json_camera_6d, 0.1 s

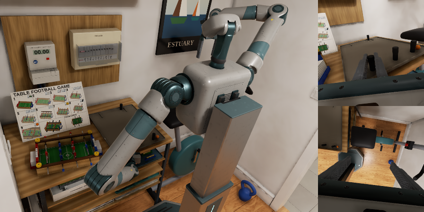R 312 -340 1597, -14 84 53, 81 -21 54, 128. L -197 232 1489, -18 -46 87, 98 2 21, 20. Base. Camera 1903, 14 -83 -53
{"right": {"position": [0.312, -0.340, 1.597], "rotation": [-0.569, -0.505, 0.649, 0.811, -0.214, 0.544], "gripper": 0.128}, "left": {"position": [-0.197, 0.232, 1.489], "rotation": [0.117, -0.886, -0.448, 0.977, 0.023, 0.210], "gripper": 0.020}, "base": [0.000, 0.000, 0.000]}

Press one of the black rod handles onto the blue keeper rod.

{"right": {"position": [0.312, -0.340, 1.597], "rotation": [-0.569, -0.506, 0.648, 0.811, -0.214, 0.544], "gripper": 0.128}, "left": {"position": [-0.197, 0.233, 1.489], "rotation": [0.116, -0.888, -0.445, 0.977, 0.022, 0.210], "gripper": 0.000}, "base": [0.000, 0.000, 0.000]}
